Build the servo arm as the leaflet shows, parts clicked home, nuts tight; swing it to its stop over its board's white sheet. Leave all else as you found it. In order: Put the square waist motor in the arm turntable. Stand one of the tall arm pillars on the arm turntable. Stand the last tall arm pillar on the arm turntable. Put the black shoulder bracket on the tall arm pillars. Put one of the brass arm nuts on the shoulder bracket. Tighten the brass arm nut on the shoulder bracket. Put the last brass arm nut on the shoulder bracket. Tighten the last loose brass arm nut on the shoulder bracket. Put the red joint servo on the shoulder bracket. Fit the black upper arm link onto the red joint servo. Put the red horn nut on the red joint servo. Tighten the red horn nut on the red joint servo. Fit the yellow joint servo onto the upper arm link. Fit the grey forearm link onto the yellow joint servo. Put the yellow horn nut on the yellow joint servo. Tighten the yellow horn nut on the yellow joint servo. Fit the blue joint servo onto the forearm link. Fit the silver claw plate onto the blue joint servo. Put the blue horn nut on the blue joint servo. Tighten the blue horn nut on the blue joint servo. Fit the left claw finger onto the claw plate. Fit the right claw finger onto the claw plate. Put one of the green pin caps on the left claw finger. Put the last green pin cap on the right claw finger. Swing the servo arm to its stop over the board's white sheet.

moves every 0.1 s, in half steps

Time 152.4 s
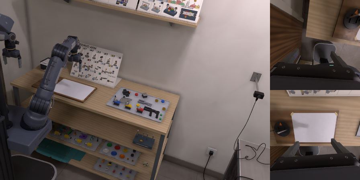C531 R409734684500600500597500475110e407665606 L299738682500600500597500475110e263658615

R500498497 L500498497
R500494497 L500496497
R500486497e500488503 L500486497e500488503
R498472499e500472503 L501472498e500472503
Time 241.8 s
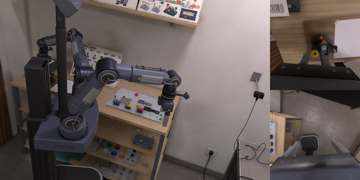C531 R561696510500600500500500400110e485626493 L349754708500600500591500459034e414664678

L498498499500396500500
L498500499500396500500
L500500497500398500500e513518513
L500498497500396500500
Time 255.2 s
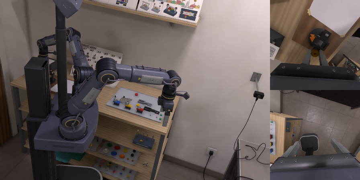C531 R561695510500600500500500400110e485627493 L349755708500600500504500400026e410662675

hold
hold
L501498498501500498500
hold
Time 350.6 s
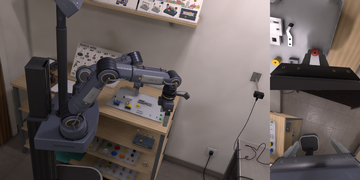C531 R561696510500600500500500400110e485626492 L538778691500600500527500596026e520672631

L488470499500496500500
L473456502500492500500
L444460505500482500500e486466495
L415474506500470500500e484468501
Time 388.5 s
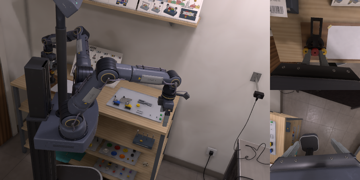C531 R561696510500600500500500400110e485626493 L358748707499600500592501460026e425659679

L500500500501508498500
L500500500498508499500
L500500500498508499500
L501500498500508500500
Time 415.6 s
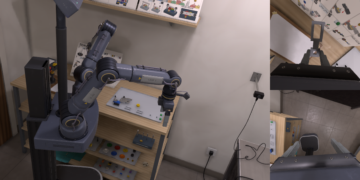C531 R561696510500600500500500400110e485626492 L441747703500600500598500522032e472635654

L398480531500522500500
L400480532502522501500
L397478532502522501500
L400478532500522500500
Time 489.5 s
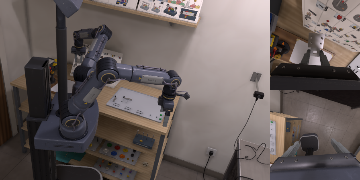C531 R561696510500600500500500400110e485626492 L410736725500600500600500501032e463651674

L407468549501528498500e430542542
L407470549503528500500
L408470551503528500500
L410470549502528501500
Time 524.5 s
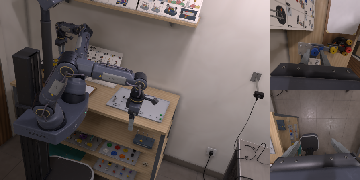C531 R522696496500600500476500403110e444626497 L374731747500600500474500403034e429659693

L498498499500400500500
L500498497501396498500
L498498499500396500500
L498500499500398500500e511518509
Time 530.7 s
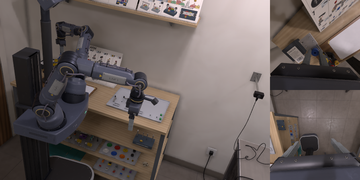C531 R522696496500600500476500403110e444626497 L374732747500600500535500406025e431662695

L498500499500604500500
L498500499502606501500
L498500499503596500514e496490495
L498500499501558498509
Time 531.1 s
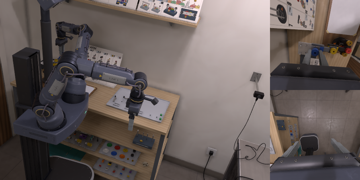C531 R522696496500600500476500403110e444626497 L374732747500600500464500407025e429659693

L498500499500520500500
hold
hold
hold
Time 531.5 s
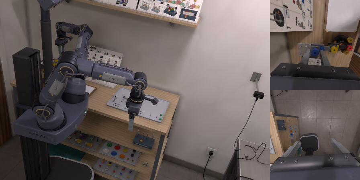C531 R522696496500600500476500403110e444626497 L374732747500600500461500408034e429660693

L500498497501492498500
L500498497500456500500
L497498498500418500500
L498500499500400500500
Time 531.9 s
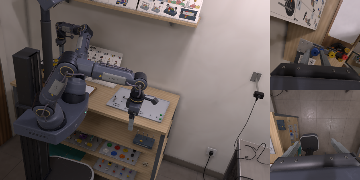C531 R522696496500600500476500403110e444626497 L374732747500600500501500400034e430660694

L498500499500396500500
L500498497500396500500e511516509
L500498497500398500500
L498498499500396500500
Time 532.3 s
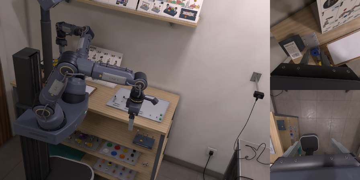C531 R522696496500600500476500403110e444626497 L374732747500600500565500424034e432663695

L498498499500398500500
L498500499500394500500e508516506
L498500499500394500500
L498500499500396500500
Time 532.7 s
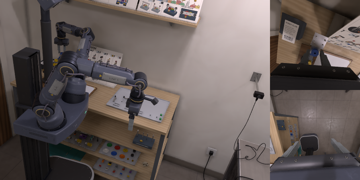C531 R522696496500600500476500403110e444626497 L374732747500600499600500501034e433666696

L498498496500396500500e506514505
L498498496501398498500
L498498499501396498500
L498498499500394500500
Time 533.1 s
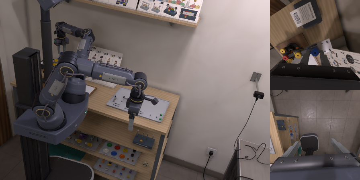C531 R522696496500600500476500403110e444626497 L374732747500600500577500564034e434668697

L498500499500396500500e506516505
L498500499500398500500
L498498499500396500500
L500498497500396500500e505510504
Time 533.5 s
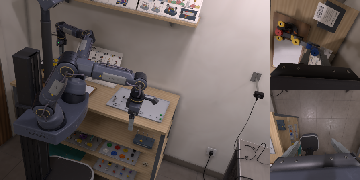C531 R522695496500600500476500403110e444626497 L374732747500600500499500600034e434671698

L500500497500394500500
L498500499500396500500
L498498499500396500500e505516504
L497498498500398500500
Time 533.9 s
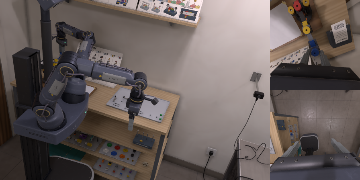C531 R522696496500600500476500403110e444626497 L374732747500600500428500569034e435673699

L498498499500398500500
L498498499502398501500
L498498499502396501500e505512504
L498500499500396500500
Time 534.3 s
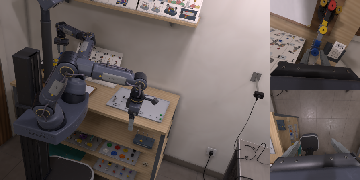C531 R522696496500600500476500403110e444626497 L374732747500600500400500508034e436675699

L498500499500404500500
L497498498500440500500
hold
hold
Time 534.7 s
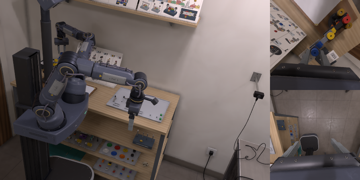C531 R522696496500600500476500403110e444626497 L374732747500600500407500463034e436676700

L500500497500500500480
hold
L498498499
hold
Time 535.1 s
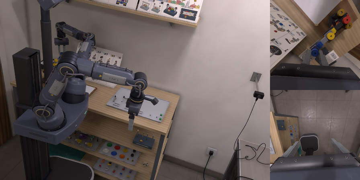C531 R522696496500600500476500403110e444626497 L374732747500600500407500463026e436676700

hold
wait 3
L498498499501544498500e500502500
L498498499501588498500
L498498499500602500500
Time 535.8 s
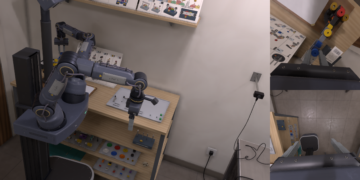C531 R522696496500600500476500403110e444626497 L374732747500600500400500494025e436676700

L498498499500604500500e500492497
L498498499501602498500
L498498499501604498500
L498498499500604500500e500492497
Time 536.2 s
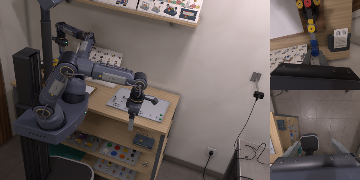C531 R522696496500600500476500403110e444626497 L374732747500600500425500566025e435673699

L500498497500604500500
L500498497500606500500
L498498499501606498500e498492496
L498498499501602498500
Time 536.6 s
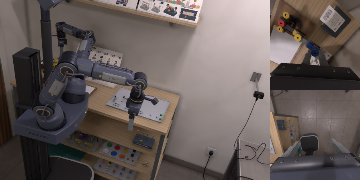C531 R522696496500600500476500403110e444626497 L374732747500600500494500600025e435671698

L498498499500604500500
L498498499500602500500
L500498497500602500500e498492499
L500498497500602500500
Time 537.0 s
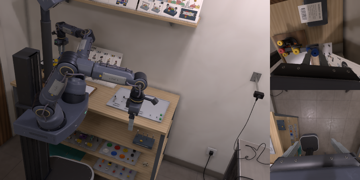C531 R522696496500600500476500403110e444626497 L374732747500600500558500581025e434669697

L498500499500606500500
L498500499500604500500
L500498497500606500500e497492498
L498498496500604500500
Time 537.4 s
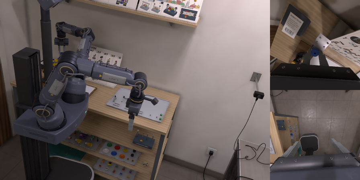C531 R522696496500600500476500403110e444626497 L374732747500600500600500506025e433666696

L498500499500602500500
L497500498500604500500
L497498498500606500500e494490495
L497498498500604500500
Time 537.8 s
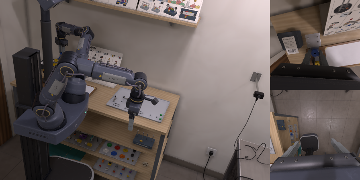C531 R522696496500600500476500403110e444626497 L374732747500600500575500434025e432664695

L500500497500604500500
L500500497500602500500
L497498498500604500500e494490495
L497498498500606500500
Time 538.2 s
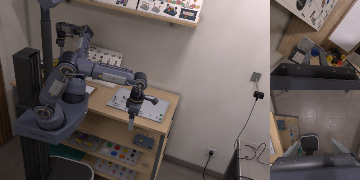C531 R522696496500600500476500403110e444626497 L374732747500600500506500400025e430661694

L498500499500596500515
L498500499500560500508
hold
hold
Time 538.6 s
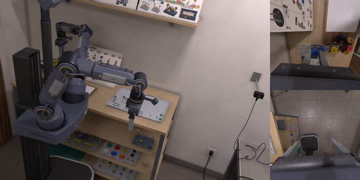C531 R522696496500600500476500403110e444626497 L374732747500600499461499408025e429659693

L498498499
hold
L500498497503494500500
L500496497503458500500e509506504
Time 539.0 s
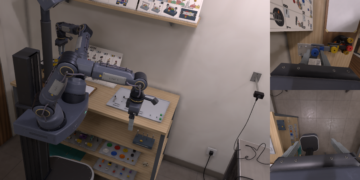C531 R522696496500600500476500403110e444626497 L374732747500600500461500408033e429659693

L498496499500418500500
L498498499498400499500
L498498499500394500500
L500498497500396500500
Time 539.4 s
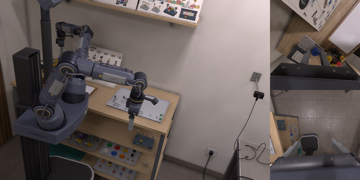C531 R522696496500600500476500403110e444626497 L374732747500600500530500405033e431662694

L498498496500396500500e510516507
L498500499500398500500
L500500500500398500500
L498498499500398500500
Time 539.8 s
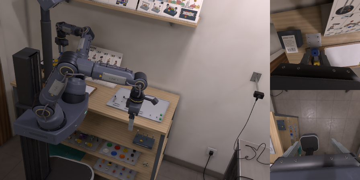C531 R522696496500600500476500403110e444626497 L374732747499600500589500454033e432664696

L497498498501396498500e505514506
L497498498500394500500
L500500497500396500500
L501500498500396500500
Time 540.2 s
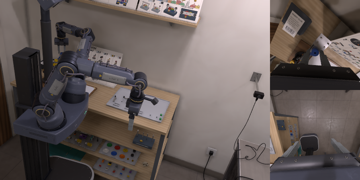C531 R522696496500600500476500403110e444626497 L374732747500600500595500530033e434667697

L498498499501396498500e504516505
L498498499501396498500
L497498498500396500500
L497498498500396500500
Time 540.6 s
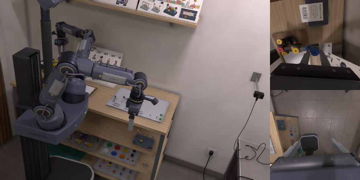C531 R522696496500600500476500403110e444626497 L374732747500600500546500589033e434670698

L498500499500396500500e504516505
L500500497500394500500
L500498497500396500500
L498498499501396498500e502512504
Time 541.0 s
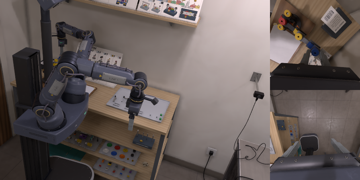C531 R522696496500600500476500403110e444626497 L374732747500600500479500598033e435672698

L498498499500396500500
L498500499500394500500
L498500499500402500500e503510502
L498498499500442500500
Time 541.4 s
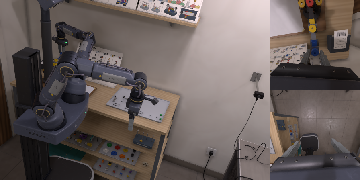C531 R522696496500600500476500403110e444626497 L374732747500600500412500548033e436674699

L498498499500480500500
hold
L498498496500500500481
L498498499
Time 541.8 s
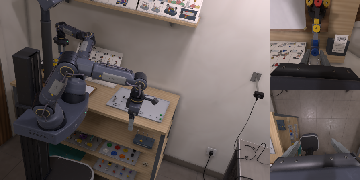C531 R522696496500600500476500403110e444626497 L374732747500600500408500539033e436675699

hold
hold
hold
hold
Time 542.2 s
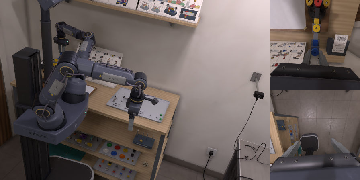C531 R522696496500600500476500403110e444626497 L374732747500600500408500540026e436675699

hold
hold
L500500497501544498500
L500500497501588498500e500494497
L497500498500606500500
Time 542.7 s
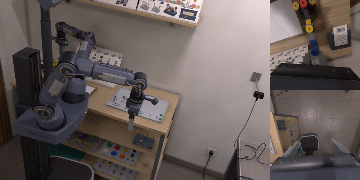C531 R522696496500600500476500403110e444626497 L374732747500600500432500574025e436674699

L497500498500606500500
L497500498500606500500e500492497
L498500499500606500500
L498500499500606500500
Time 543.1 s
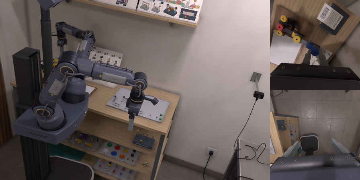C531 R522695496500600500476500403110e444626497 L374732747500600500495501600025e435672698

L498500499500606500500e498490496
L498500499502604501500
L498500499500604500500
L498498499501604498500e495492496
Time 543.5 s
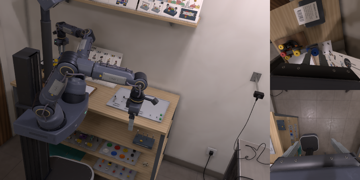C531 R522696496500600500476500403110e444626497 L374732747500600500568501573025e434669697

L497498498501606498500
L498500499500604500500
L498500499500598500500
L498498499500562500500
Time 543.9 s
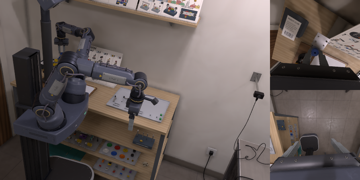C531 R522696496500600500476500403110e444626497 L374732747500600500600500499025e433666696

L498498499500522500500
hold
hold
L498498499500510500500
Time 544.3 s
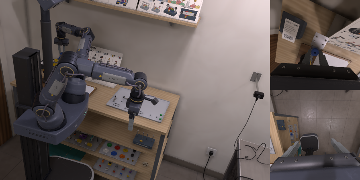C531 R522696496500600500476500403110e444626497 L374732747500600499600500495025e433666696

L498498499500518500500e504502501
L498498499503522500500
L498500499502522501500
L498498499500522500500
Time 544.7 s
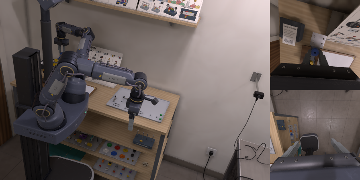C531 R522696496500600500476500403110e444626497 L374732747500600500597500477025e433666696

L498498499500522500500
L498498499500522500500
L498498499500522500500
L498498499500522500500
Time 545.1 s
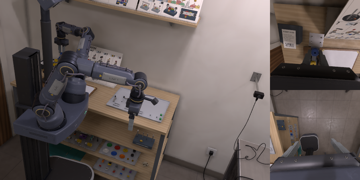C531 R522696496500600500476500403110e444626497 L374732747500600499593500464025e432665696

L498498499500524500500
L498498499500524500500
L498498499503522500500
L498498499503522500500
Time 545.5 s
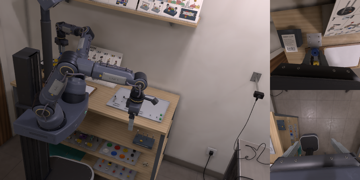C531 R522696496500600500476500403110e444626497 L374732747500600500585500447025e432664695

L498498499500522500500
L498500499500524500500e502504501
L498500499500524500500
L498498499500518500500
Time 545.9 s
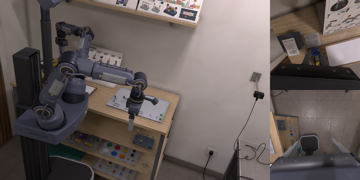C531 R522696496500600500476500403110e444626497 L374732747500600499575500434025e432664696

L498498499500512500500
L498498499502508501500
L498498499500508500500
L498498499500510500500
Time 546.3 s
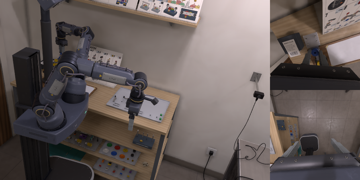C531 R522696496500600500476500403110e444626497 L374732747500600499572500431025e432664695

L498500499500510500500
L498498499500510500500
L498498499500510500500
L498498499501508498500
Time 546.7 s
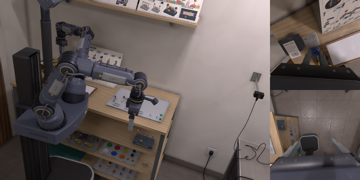C531 R522696496500600500476500403110e444626497 L374732747500600499567500426025e432664695

L498498499501508498500
L498498499502510501500
L498500499502510501500
L498500499500510500500
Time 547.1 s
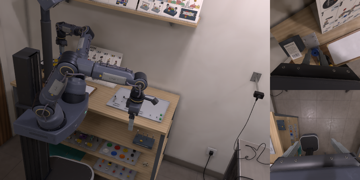C531 R522696496500600500476500403110e444626497 L374732747500600500563500423026e432663695

L497498498500510500500
L497498498500510500500
L498500499500510500500
L498498499500510500500
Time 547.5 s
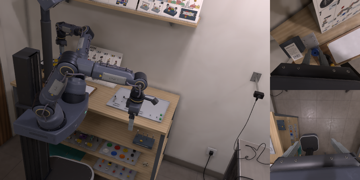C531 R522696496500600500476500403110e444626497 L374732747500600500559500419026e431663695

L498498499500510500500
L497498498500516500500
L497498498500522500500
L498498499500522500500
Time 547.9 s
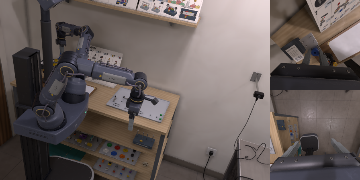C531 R522696496500600500476500403110e444626497 L374732747500600499549500413026e431663695

L498498499500524500500
L498498499500524500500
L497498498503522500500
L497498498503524500500
